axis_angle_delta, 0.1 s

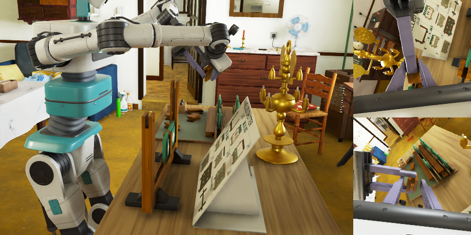R 542 10 323, -20 82 -54, 69 -28 -67, 47. L 538 16 322, 68 -28 -67, -70 -50 -50, 35. Base. Camera 725 -1309 546, -21 93 -29, 97 23 3

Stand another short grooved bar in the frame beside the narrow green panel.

right position: 0.0 0.0 -0.1; gripper: 0.7
left position: 0.0 0.0 0.0; gripper: 2.5
base: 0.0 0.0 0.0
